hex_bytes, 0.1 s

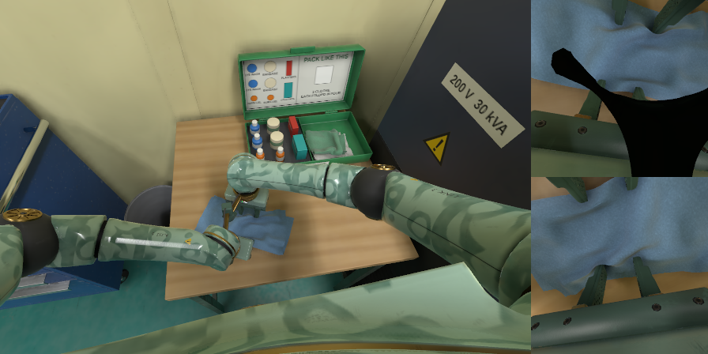R -49 669 320, 0 100 -1, -97 0 23, 40. L -79 671 226, 9 93 37, 97 0 -24, 40. Base. Head -11 56. Camera 687, 0 83 56, 100 0 0

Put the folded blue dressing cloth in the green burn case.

7FB7FF7E5800800800A3B800800800800800800A29800800800800800
